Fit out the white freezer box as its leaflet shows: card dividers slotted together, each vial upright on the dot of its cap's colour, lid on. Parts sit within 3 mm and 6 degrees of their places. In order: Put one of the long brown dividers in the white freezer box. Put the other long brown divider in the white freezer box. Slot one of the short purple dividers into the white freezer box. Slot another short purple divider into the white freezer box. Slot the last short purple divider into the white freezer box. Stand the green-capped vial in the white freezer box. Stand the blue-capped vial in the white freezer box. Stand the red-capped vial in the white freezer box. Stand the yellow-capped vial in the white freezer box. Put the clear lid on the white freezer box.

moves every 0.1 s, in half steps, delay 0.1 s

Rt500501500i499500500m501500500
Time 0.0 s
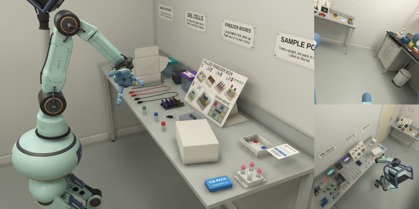C525 R459616542509507401401514492142t500418647i571541647m429541647e399552576

R499500502505500499500t500512500i490494500m510494500
R500498504514500496500
R499496506522500494500t500510499i491495499m509495499
R498498508527498493500t500507499i491495499m509495499
R498496511531498490500t500506500i490495500m510495500
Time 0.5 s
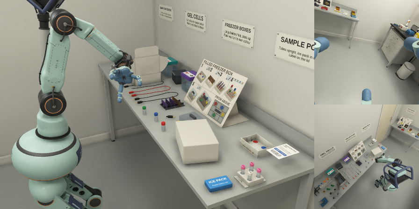C525 R459617543510521403402519494118t500433646i558533647m442533647e393549573

R498496511536500490500t500505500i490494500m510494500
R498496511538500490500t500506500i489494500m511494500
R497496512538500490500t500507500i490494500m510494500
R496496514537500489500t500508500i490494500m510494500
R498496515535504488500t500509500i490494500m510494500
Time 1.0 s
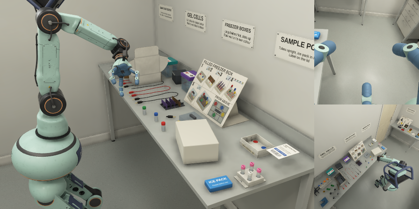C525 R459616547514552415404529502087t500443647i542525647m458525647e380547567

R497496517536506486500t500509500i490494500m510494500
R496498519536506486500t500509500i490494500m510494500
R495496520536508486500t500511500i490494500m510494500
R497496521536510486500t500512500i489494500m511494500
R499498522533510487500t500512500i489494500m511494500
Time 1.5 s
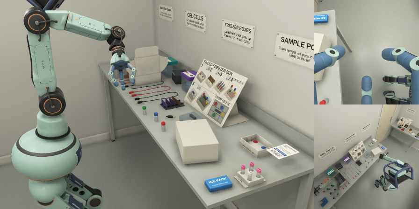C525 R458616553517575436410538520053t500459647i527516647m473516647e370546563

R498498524533512487500t500512500i489494500m511494500
R495498525533514487500t500512500i491495500m509495500
R495498525533516487500t500512500i495497500m505497500
R496496528532518488500t500512500i497498500m503498500
R495496529531518490500t500504498i493496497m507496497
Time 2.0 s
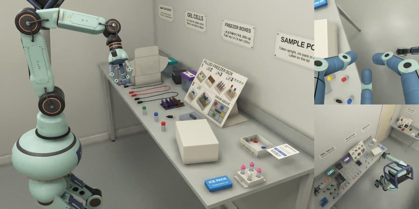C525 R457616560520589458419539544023t500478647i516509647m484509647e363546562

R496498530531520490500t500511494i482489490m518489490
R495500532531522490500t500504499i495497498m505497498
R494498534530522492500t500510497i492495495m508495495
R494498534530524492500t500512495i486493491m514493491
R496498535529526494500t500497503i508505504m492505504
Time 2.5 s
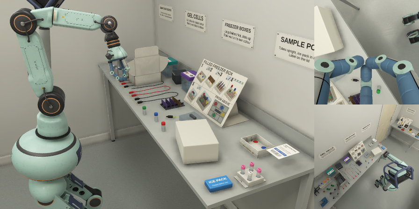C525 R456615570522596480434529569000t500490642i506502642m494502642e358547562

R494498538526526494500
R494498538525528496500
R493498540525530496500
R494498543524530498500
R494498543522530499500t500499500
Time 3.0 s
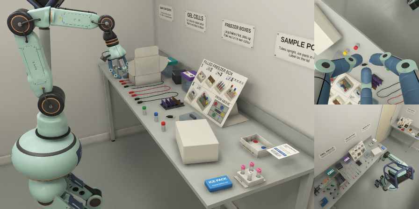C525 R454615581523597498457513589017t500484647i514508647m486508647e356547561

R496498544521532500500m500501500
R495498545520534502500
R494498547517534503500
R494498547515534502500
R494498547515536502500
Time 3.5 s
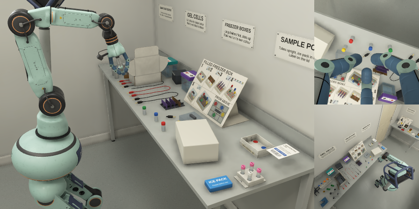C525 R452614594523597507487496599017t500483646i515508647m486508647e358547558

R494498547514536504500
R493498549513536505500
R493500549511536504500
R494500550511536504500
R494498550511536504500
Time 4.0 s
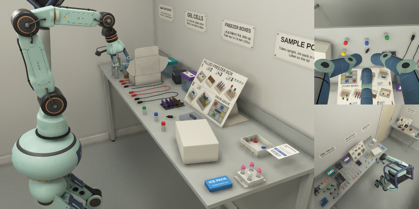C525 R451614607522597510521485597017t500483646i515508647m486509647e363547556

R494498550509536505500
R493498549509536505500
R493498549509538505500
R493498549509538505500
R494498550509536505500
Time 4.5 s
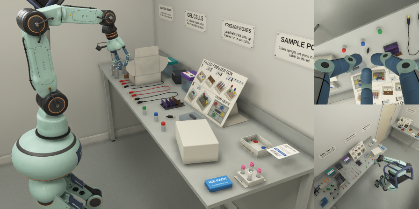C525 R449613621522597510554480582017t500483646i515508647m486509647e371546558

R494498550510536503500
R493498549510536503500
R493498549510538506500
R494498550511538504500
R494500550511536504500
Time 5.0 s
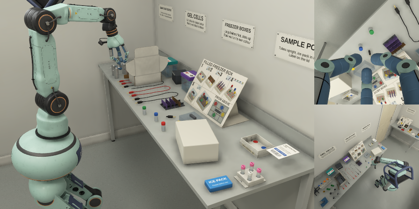C525 R447613635521597511579476556017t500483646i515508647m486509647e377546562

R493498549513536505500
R494498547515534506500
R495498545516534505500
R493500544518534506500
R492498542518530506500
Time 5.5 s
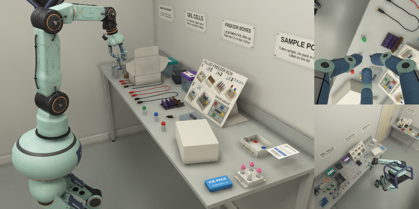C525 R445612648521596517594475524017t500483646i515508647m486509647e381547567

R495498536516526505500
R497500529514520504500
R497500521512516503500
R497500512508510502500
hold
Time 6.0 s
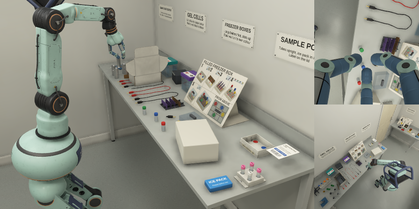C525 R444612655521594525597477504017t500483646i515508647m486509647e382547568

hold
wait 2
B501503501
B502506502
R501500503 B503510502
B505512503
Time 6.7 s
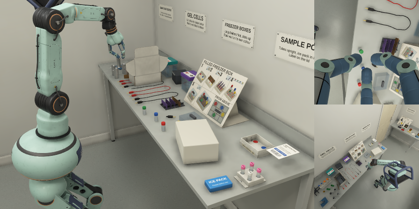C525 R444612657521594525597477504017t500483646i515508647m486509647e383547571

B506515504
B506518504
B507521505
B508523506
B509525507
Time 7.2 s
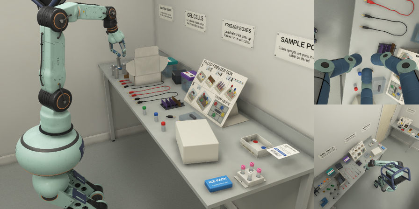C525 R444612668521594526597477506017t500483646i515508647m486509647e384547581

B510528507
B511530507
B511532508
B512533508
B513534509
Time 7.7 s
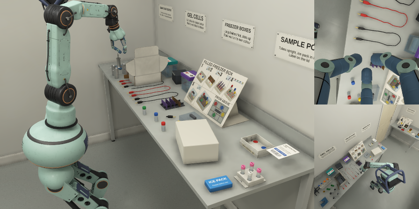C525 R443612687520594526597477508017t500483646i515508647m486509647e386547599

B513537509
B513538509
B513538510
B514538510
B514540510
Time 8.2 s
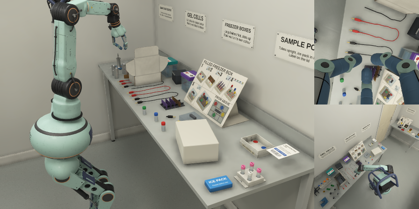C525 R442612711519594527597477512017t500483646i515508647m486509647e388547621

B514540510
B514539510
B514539510
B514539510
B513538509
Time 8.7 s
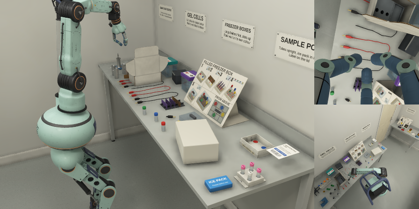C525 R439612736518594528596477515017t500483646i515508647m486509647e388547644

B513537509
B513536509
B512535509
B511532508
B511531508
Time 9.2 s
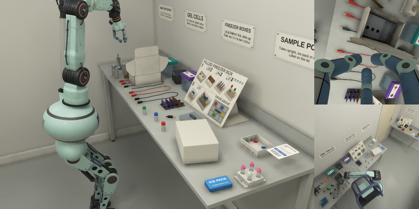C525 R436612759517594528596477519017t500483646i515508647m486509647e388547665

B510529507
B510527507
B509524506
B508522506
B507519505
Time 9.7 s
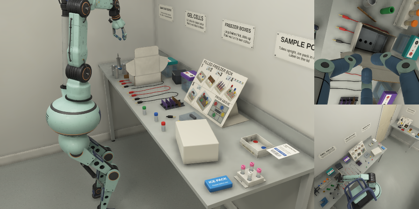C525 R433612776516594528595477521017t500483646i515508647m486509647e388547680

B506517504
B505514503
B504511503
B503508502
B501504501
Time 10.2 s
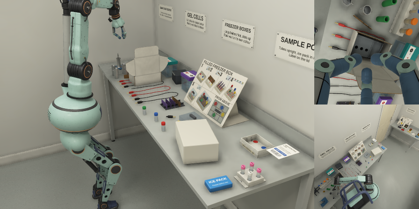C525 R431612785516594529595477523017t500483646i515508647m486509647e387547688

hold
hold
hold
hold
hold
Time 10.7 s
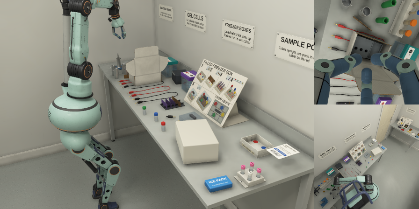C525 R431612785516594529595477523017t500483646i515508647m486509647e387547688

hold
hold
R502510504499508502500
R505522507497516505500
R506534513496522507500
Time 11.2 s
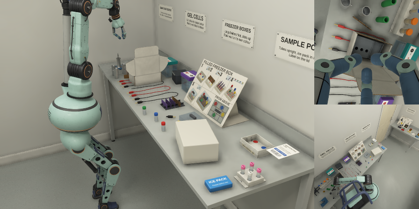C525 R432614786516595527596479517017t500483646i515508647m486509647e388547690

R508542514495528509500
R510546515497532510500
R512548516499534509500
R511552518500534507500
R509552517500536507500
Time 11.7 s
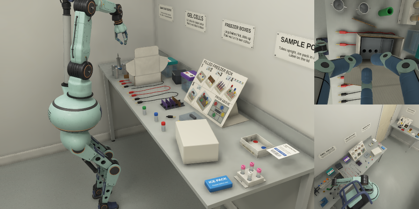C525 R434627790515597520599487489017t500483646i515508647m486509647e392549699

R509552517500536507500
R511552518503536506500
R511552518503536506500
R510550515503536506500
R511550518501534505500
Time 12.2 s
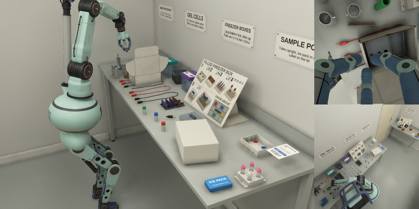C525 R437641795514597517589495455017t500483646i515508647m486509647e396552709

R511550518501536505500
R511552518500536504500
R510550515497536505500
R511550518495536504500
R511550518493536505500
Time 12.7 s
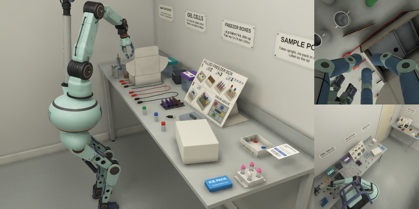C525 R440655799514598510569498428017t500483646i515508647m486509647e401558720

R509548517491534504500
R509546517488532505500
R509544517485532503500
R511544518483532502500
R509544517481532501500
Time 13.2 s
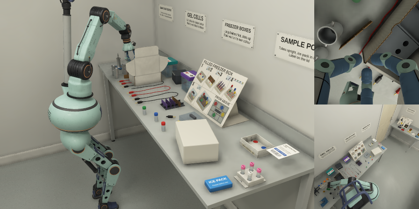C525 R443668804511599494544490411017t500483646i515508647m486509647e406569735

R509542517479530500500
R510538515477528500500
R510536515477526500500
R508534514480524498500
R505528512481520496500
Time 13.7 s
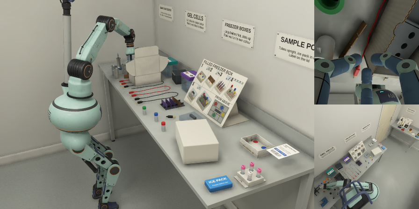C525 R445678807506596471519471406017t500483646i515508647m486509647e411586750

R504520509485514498500
R503516506488510500500
R502510504
R502504501498502499500
R500498500
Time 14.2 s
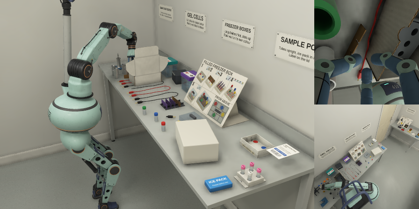C525 R446681808504593463511463408017t500483646i515508647m486509647e412595756

hold
R500502500t500499500i501501500m498501500
R500514500502498497500
R502528501505498496500t500499500i501501500
R501534503506498494500
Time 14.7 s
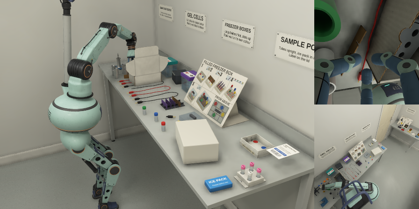C525 R446684809506593464511464407020t500482646i515509647m484509647e412595756

R502534501506498494500
R500532500
R500526500501500498500
R500524500
R500520500
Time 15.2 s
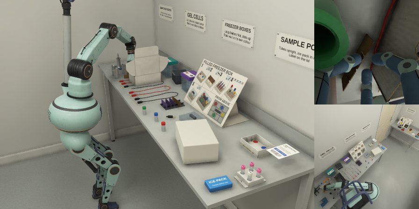C525 R446692809509594466511465407021t500482646i516509647m484510647e412597757

R500510500
hold
R500500500
hold
Rt500505500i495498500m504497500
hold
Rt500505500i495497500m504497500
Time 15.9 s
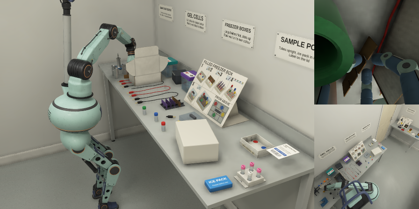C525 R446694809509594466511466407014t500486646i513508647m486508647e412597757

Rt500505500i495497500m505497500
Rt500505500i495497500m505498500
Rt500505500i495497500m505498500
Rt500499500i499499500m505497500
Rt500499499i500499499m505496499
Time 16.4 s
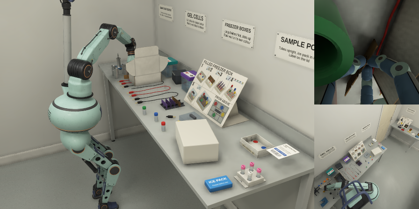C525 R446694809509594466511466407004t500490647i508505648m492506648e412597757

Rt500507497i493495496m506496496
Rt500516493i483490489m515491489
Rt500522488i475485481m523487481
Rt500522486i474484478m524485479
R500498500t500521487i474484479
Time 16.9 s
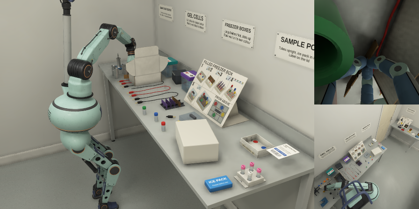C525 R446694809509594466511466407000t500492646i505504646m495504646e412597757

R500486500505500499500m523485480
R500474500510502499500
R499464497516502496500
R500460496524502495500
R499448497529504494500
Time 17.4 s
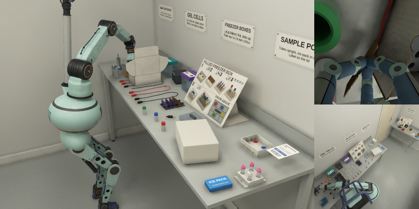C525 R446687809512597478509477403000t500492646i505504646m495504646e411587751

R500436496534506494500
R500418496535508492500
R500404496534510494500
R501394494531510495500
R504392493527510497500
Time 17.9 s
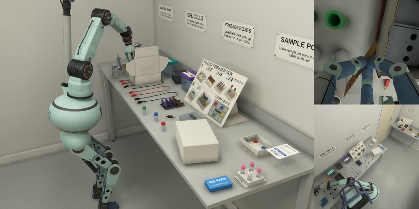C525 R446663808518598507501507400000t500492646i505504646m495504646e405566731

R504394493523510500500
R507392492522512499500
R507394488519512499500
R508394486516512500500
R511398485512512503500
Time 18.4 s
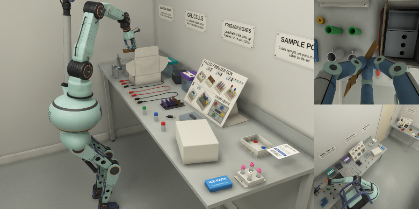C525 R448634806520595525490527404000t500492646i505504646m495504646e399555714

R514398480511512502500
R518400473511512502500
R524404463508512502500
R534420446504512500500
R544444431500514500500
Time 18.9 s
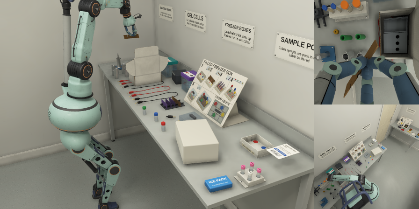C525 R454608796522593530479535409000t500492646i505504646m495504646e396551703

R553470420500514500500
R557490413498514499500
R556500410497514498500
R556500410494514499500
R556500410494514499500
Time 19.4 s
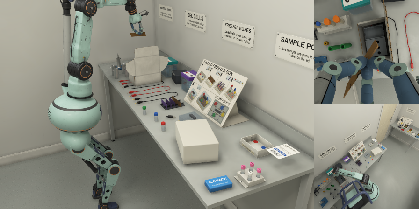C525 R469604773526593526468534412000t500492646i505504646m495504646e393549694

R559500409494514499500
R557500408494514499500
R557502408493516496500
R557504408493516496500
R556508410494514499500
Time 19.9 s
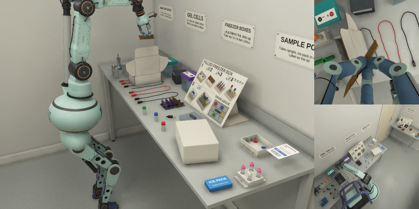C525 R485604748531594518456530415000t500492646i505504646m495504646e392548691

R552526417494514499500
R548548424495516497500
R541570436497516498500
R532584449498514499500
R526596459498512499500
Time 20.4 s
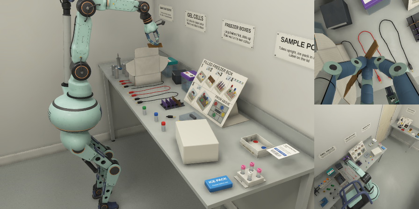C525 R497619728533594511445528421000t500492646i505504646m495504646e396549691

R519600467501512498500
R515602474503514499500
R512606479503514499500
R511604481503512499500
R508604482505512499500
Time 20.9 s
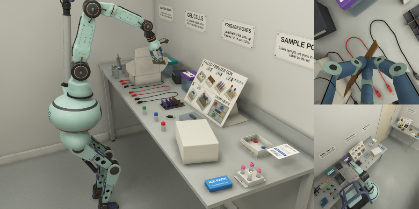C525 R501647721534594509437530429000t500492646i505504646m495504646e405552693

R506594485505512499500
R506580490505510499500
R504560493504506498500
R501546494503506499500
R501522498
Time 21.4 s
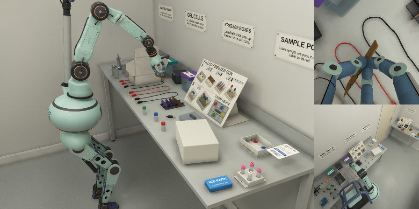C525 R503667718536593510431534436000t500492646i505504646m495504646e414556695

R500508500
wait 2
R500498500
B500499500
B500497500
B500495500
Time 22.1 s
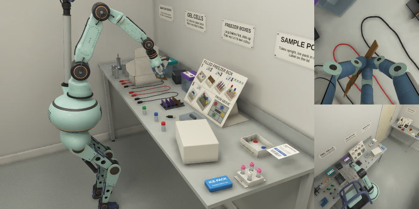C525 R503668718536593510431534436000t500492646i505504646m495504646e415556695

B501492500
B501490500
B501488500
B501486500
B501485500
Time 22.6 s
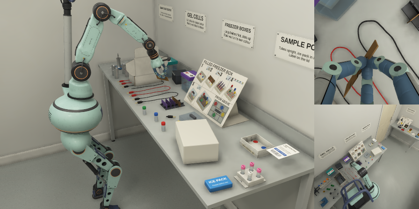C525 R505668714536593510431534436000t500492646i505504646m495504646e417556690

B501483499
B501481499
B501478500
B501476500
B501475500
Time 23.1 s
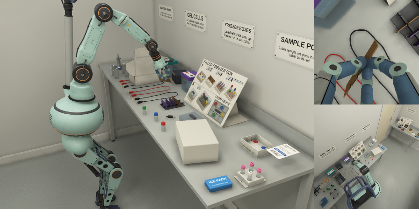C525 R510668704536593510431534436000t500492646i505504646m495504646e422556680

B502473500
B502472500
B502470499
B502469499
B502467500
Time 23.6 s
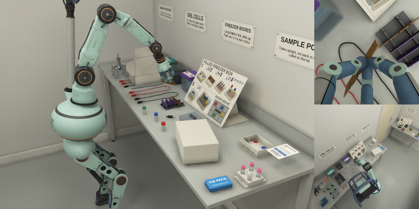C525 R517668690536593510431534436000t500492646i505504646m495504646e429556666

B502466500
B502465499
B502464499
B502463500
B502463500
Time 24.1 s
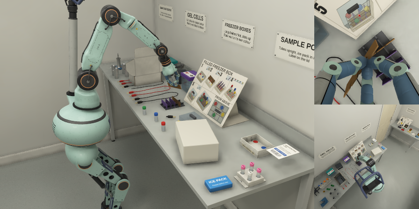C525 R525668673536593510431534436000t500492646i505504646m495504646e438556648

B502462500
B502461499
B503461499
B503460499
B502459500
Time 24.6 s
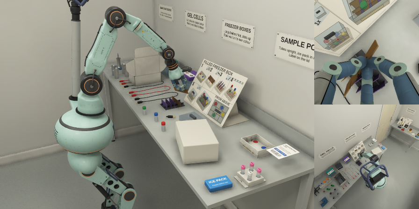C525 R534668654536593510431534436000t500492646i505504646m495504646e447556629

B502459500
B503459500
B503459499
B502460499
B502460499
